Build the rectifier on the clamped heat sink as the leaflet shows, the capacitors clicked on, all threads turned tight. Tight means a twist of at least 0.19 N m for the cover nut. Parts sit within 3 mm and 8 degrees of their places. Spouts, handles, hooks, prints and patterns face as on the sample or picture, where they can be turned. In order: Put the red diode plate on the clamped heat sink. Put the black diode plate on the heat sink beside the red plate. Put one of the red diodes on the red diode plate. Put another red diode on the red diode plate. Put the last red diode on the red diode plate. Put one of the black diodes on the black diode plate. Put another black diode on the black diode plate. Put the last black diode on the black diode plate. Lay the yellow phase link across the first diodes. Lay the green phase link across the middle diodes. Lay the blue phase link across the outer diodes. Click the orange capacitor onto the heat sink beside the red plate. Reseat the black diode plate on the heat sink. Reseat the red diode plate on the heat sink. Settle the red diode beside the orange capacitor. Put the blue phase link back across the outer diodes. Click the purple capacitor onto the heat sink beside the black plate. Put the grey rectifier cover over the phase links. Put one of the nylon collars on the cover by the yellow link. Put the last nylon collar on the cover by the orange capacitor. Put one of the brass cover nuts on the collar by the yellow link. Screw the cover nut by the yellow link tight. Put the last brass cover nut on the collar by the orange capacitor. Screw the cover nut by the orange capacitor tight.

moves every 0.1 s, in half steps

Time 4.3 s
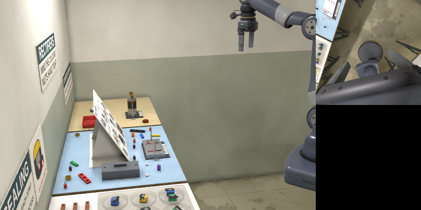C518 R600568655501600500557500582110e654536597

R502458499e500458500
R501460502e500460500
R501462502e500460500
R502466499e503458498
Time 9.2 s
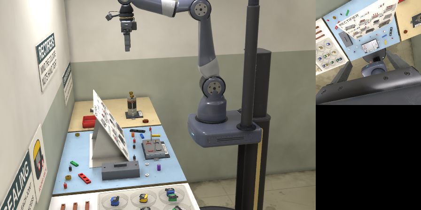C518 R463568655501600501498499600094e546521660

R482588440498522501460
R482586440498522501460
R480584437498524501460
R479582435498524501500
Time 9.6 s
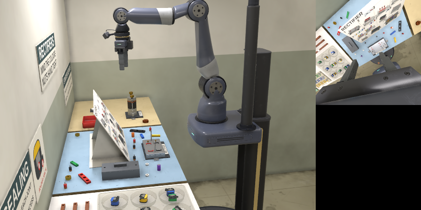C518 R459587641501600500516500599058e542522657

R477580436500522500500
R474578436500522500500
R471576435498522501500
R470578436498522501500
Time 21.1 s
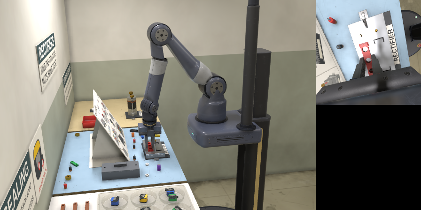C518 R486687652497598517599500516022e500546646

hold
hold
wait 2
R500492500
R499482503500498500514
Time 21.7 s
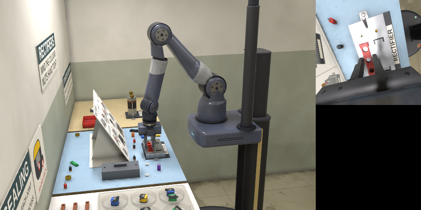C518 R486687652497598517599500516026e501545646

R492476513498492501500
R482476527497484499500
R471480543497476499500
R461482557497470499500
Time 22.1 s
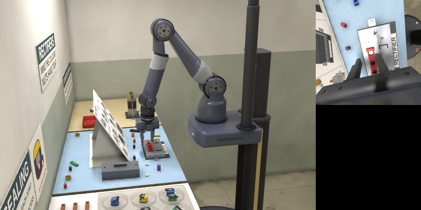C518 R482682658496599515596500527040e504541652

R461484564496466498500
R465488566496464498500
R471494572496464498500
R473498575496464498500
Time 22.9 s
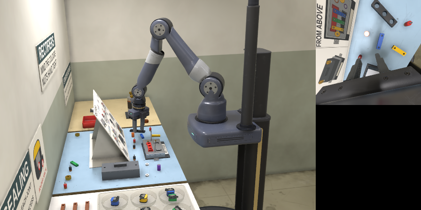C518 R470681689494600505569500572040e504543678

R491510578498464497500
R494510574499464496500
R494508574499464496500
R494508571499466496500
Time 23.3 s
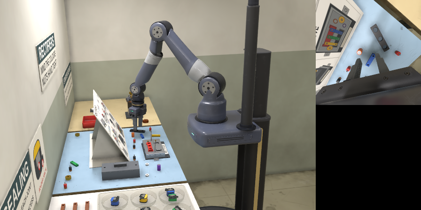C518 R468683704496600502550500587040e503548690

R496510570498466494500
R497512562498470494500
R499514542501480497500
R499514524502488499500
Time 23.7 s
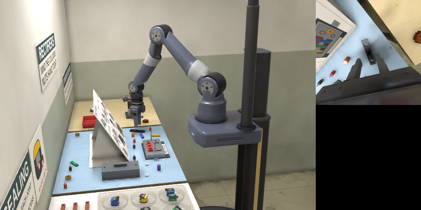C518 R467685719500600500529500596040e503553698

R499508510500494500500
hold
hold
hold
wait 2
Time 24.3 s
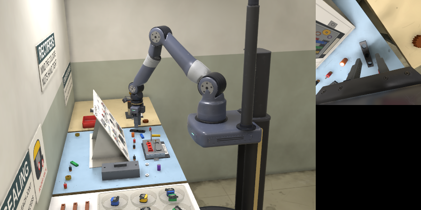C518 R466687720500600500525500597040e502554699

hold
R502498496
hold
R502500499
hold
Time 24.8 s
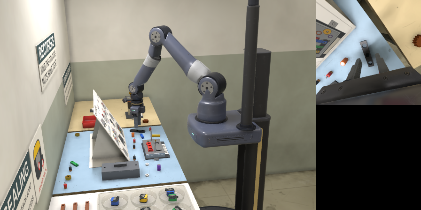C518 R467687720500600500525500597040e502554699

hold
R501508497
R498518494
R499524496
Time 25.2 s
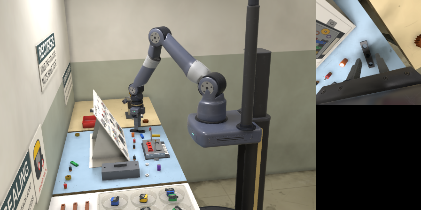C518 R466689719500600500525500597040e501556699

R499524498
R500524500
R500518500
hold
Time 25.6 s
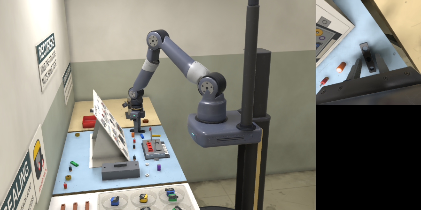C518 R466694719500600500525500597040e499559700

hold
R502498499500500500460
hold
hold
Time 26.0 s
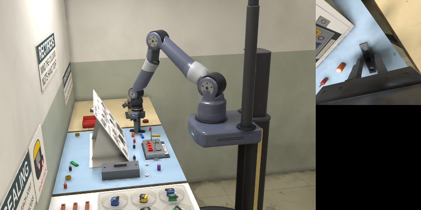C518 R466694719500600500525500597030e499560700

hold
hold
hold
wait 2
R502492499
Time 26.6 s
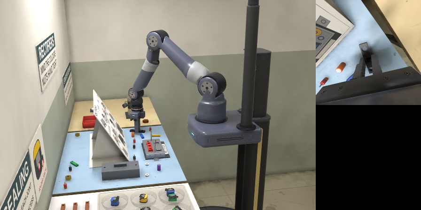C518 R466694719500600500525500597019e499560700

R505482497500502500500
R518474483500512500500
R532470469500520500500
R543468457500528500500
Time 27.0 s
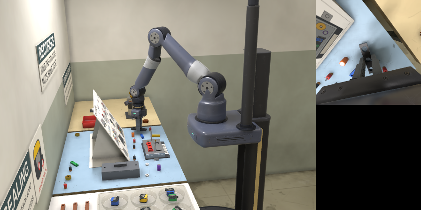C518 R469690717500600500531500595019e502554698

R549472451500532500500
R553476446500534500500
R555478442500536500500
R556482439500536500500
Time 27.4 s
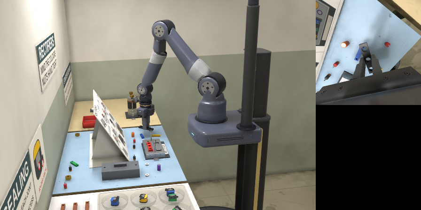C518 R480685706500600500553500585019e507545691

R555488438497534499500
R554492433497534499500
R550494431500534500500
R547496426500534500500
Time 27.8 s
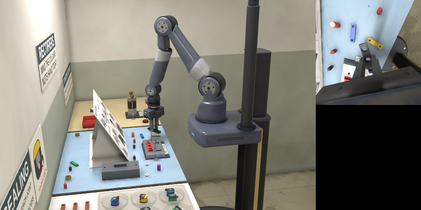C518 R493682690500600500576500565019e509540683

R541498420498534501500
R530500418497534499500
R517500417499536498500
R504500418500536500500
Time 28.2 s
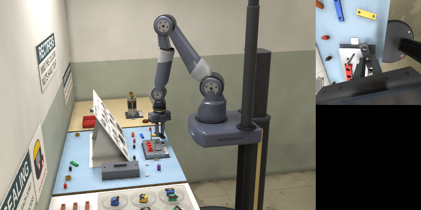C518 R499682672500600500590499543019e507539671

R495500417498534501500
R489504426497532499500
R486510435497530499500
R487514456498520501500
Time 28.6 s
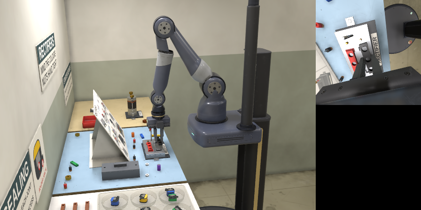C518 R497683655500600500598499520019e505540656

R493514478498510501500
R498508494
R500502500500500500500
hold
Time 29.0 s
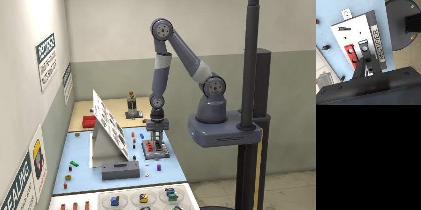C518 R496685653500600500599500516019e503542654

hold
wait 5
R499500503
hold
hold
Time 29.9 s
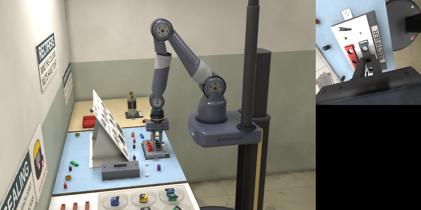C518 R496685653500600500599500516019e503542654

hold
R501502502
R501506502
R501506502
R501504502
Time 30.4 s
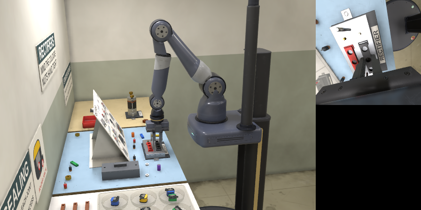C518 R496686653500600500599500516019e502543654

R501502502
R501502502
R500504500
R500504500
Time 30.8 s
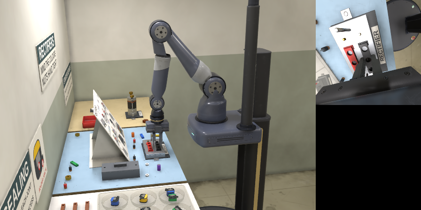C518 R496687653500600500599500516019e501544654

hold
R501500502
hold
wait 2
R503500501500500500510
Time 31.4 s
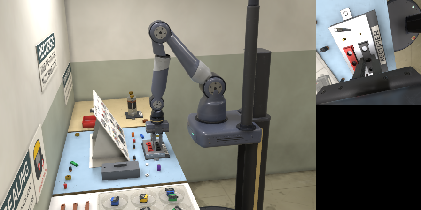C518 R496687653500600500599500516019e501544654

R503500501500500500507
hold
hold
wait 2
R500488500
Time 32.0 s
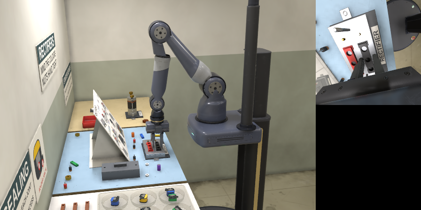C518 R496688653500600500599500516026e501544654

R499474498
R493458493500496500500
R479446483501488502496
R460448464503478501500
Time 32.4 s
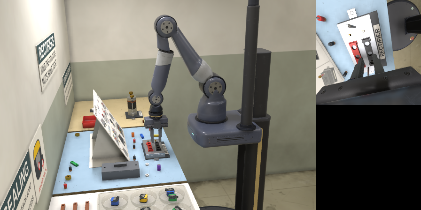C518 R494679651500600500598500520023e509537653

R445456445506468501500
R433468434506464501500
R432478430506464501500
R432484425505464504500
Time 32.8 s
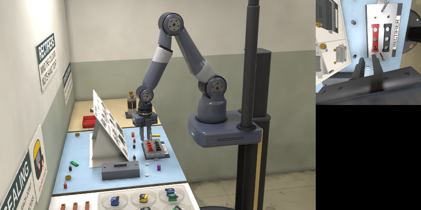C518 R480672638498600505590499544022e513535645

R431488421505464504500
R433494420506464506500
R432498418506464506500
R433500420504466507500
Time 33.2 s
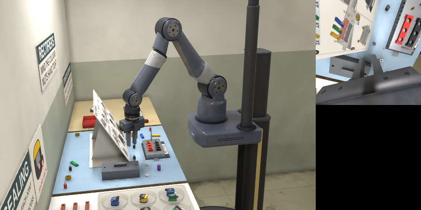C518 R466670622494599508576500565022e510541635

R428502420506466508500
R423504424506466508500
R422506429506466508500
R421508435504464509500
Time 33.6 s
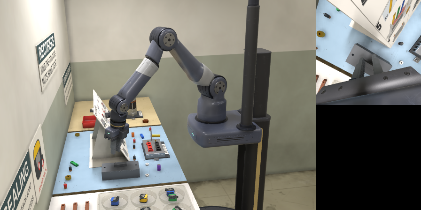C518 R447672603485598510554499584022e504550626

R418510437504464509500
R414512439502464511500
R417512442502464511500
R418514444501464509500
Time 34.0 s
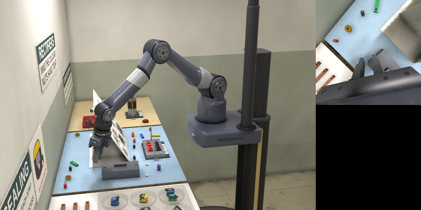C518 R429675589476597508529500596022e497563619

R419516446500462507500
R417518447500462507500
R421520449500464507500
R427522455499468506500
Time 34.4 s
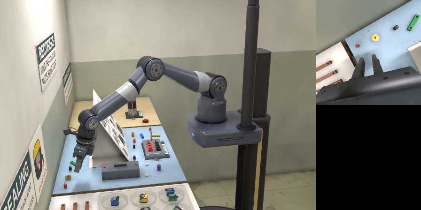C518 R412679578472596502504499600022e490581615

R436522461498472504500
R457520475499480503500
R478516488499488503500
R491506494
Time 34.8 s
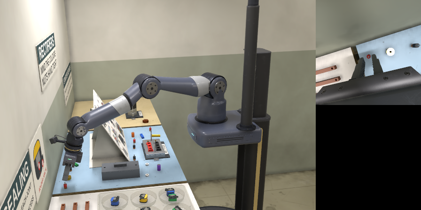C518 R400684570470595496485499599022e485598614

hold
hold
hold
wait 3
R502496503
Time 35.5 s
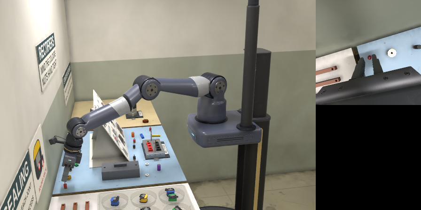C518 R400685569469595496485500599022e485599614

hold
hold
hold
R501504502
R501510502
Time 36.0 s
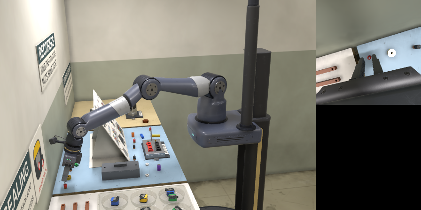C518 R400685570469595496485500599022e485599614

R501516502
R501516502
R501514502
R502510503
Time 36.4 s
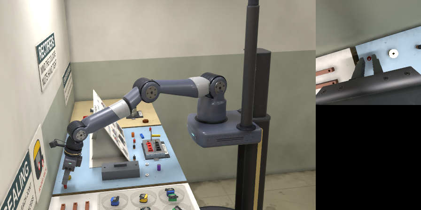C518 R400689569469595496485500599022e485602614

R502506503
hold
R501498502
R501496502500500500478
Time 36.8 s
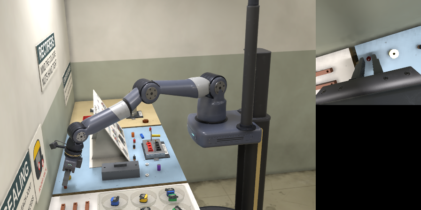C518 R400690570469595496485500599022e485602614

hold
hold
hold
hold
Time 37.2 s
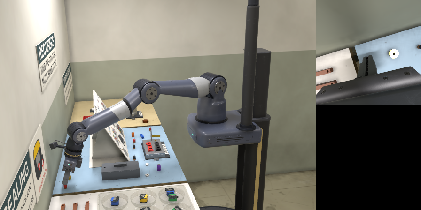C518 R400690570470595496485499599002e485603614

hold
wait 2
R502490503
R506480506500502500500
R522472515498506501500
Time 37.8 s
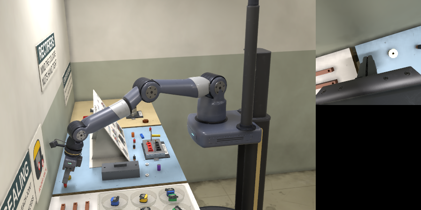C518 R400688570469595496485500599002e485600614

R538470525498512501500
R557464539500518500500
R571462549500524500500
R579464554500526500500
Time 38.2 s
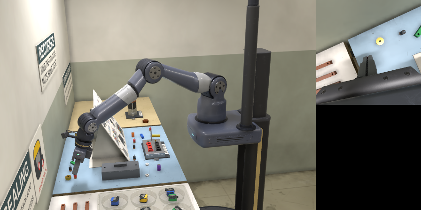C518 R412680577468595499498500600002e490577616

R582470556502526499500
R586472558501526497500
R585474559501526497500
R586480561501528497500
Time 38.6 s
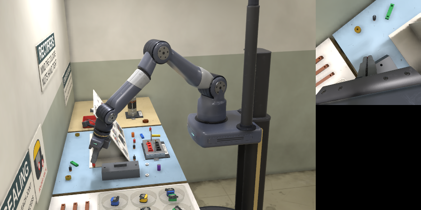C518 R430674590469595505518500598002e499559620

R584484562501528497500
R582488563499526498500
R585490566499526498500
R583494568501526497500
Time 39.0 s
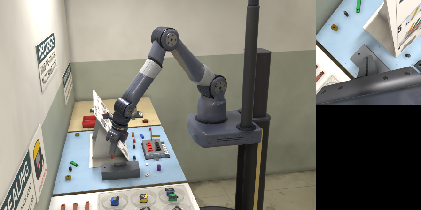C518 R448671603471595511538501593002e508547625

R578498568502526499500
R578502571502526499500
R577504574500526500500
R573506574500526500500
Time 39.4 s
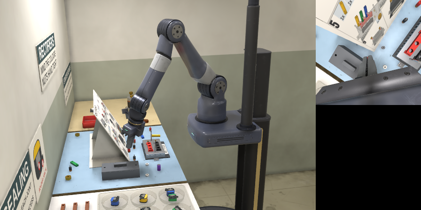C518 R465671618474595517555500583002e514540630

R570508576500528500500
R567510580500528500500
R563512578502526499500
R556516571502522499500
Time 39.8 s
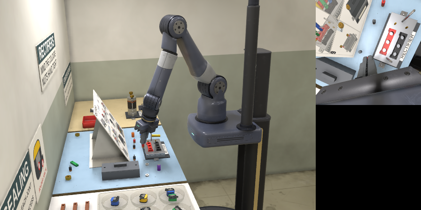C518 R480674635478595522571500571002e515537635

R544518560500518500500
R528518539500512500500
R515516519500508500500
R507510507
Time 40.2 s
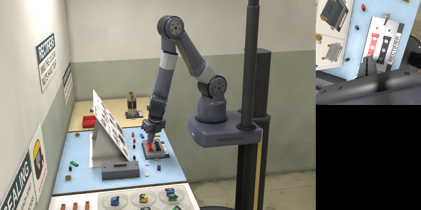C518 R487677644481595524577500564002e512538637

R502504503
hold
hold
hold
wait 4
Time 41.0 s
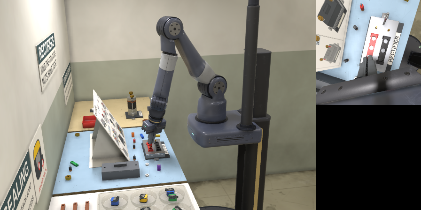C518 R487678644481595524578500563002e512539637

R498500501
hold
hold
hold
R502504499
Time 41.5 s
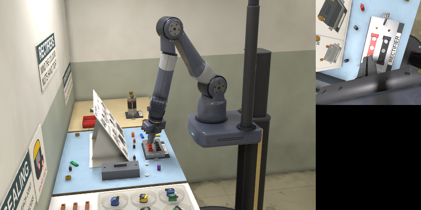C518 R487678644481595524578500563002e512539637

R503508501
R501508504
R498508508
R498510504
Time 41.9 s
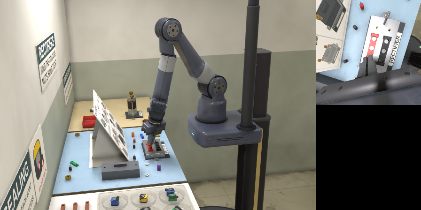C518 R487680645481595524578500563002e510540636

R500508500
R502506499
hold
hold
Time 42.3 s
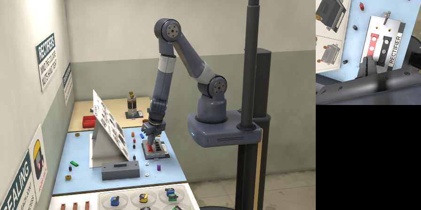C518 R487680645480595525578500563002e509541636

hold
hold
R500504500
R500500500499500498513
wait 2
